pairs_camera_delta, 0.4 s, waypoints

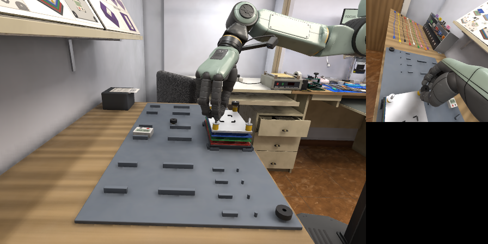R 89 -28 551, -3 94 34, -63 24 -73, 16, tips 20 38 149, 31 74 150, 8 73 150, -14 52 67. Base. Camera 281, 3 -93 -36

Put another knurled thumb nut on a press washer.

position x=+0 y=+9 z=+4 grip=-15 thumb thumb_x=+1 thumb_y=+11 thumb_z=-3 index index_x=-1 index_y=-7 index_z=-2 middle middle_x=+0 middle_y=-4 middle_z=-2 ring ring_x=+0 ring_y=+0 ring_z=+0
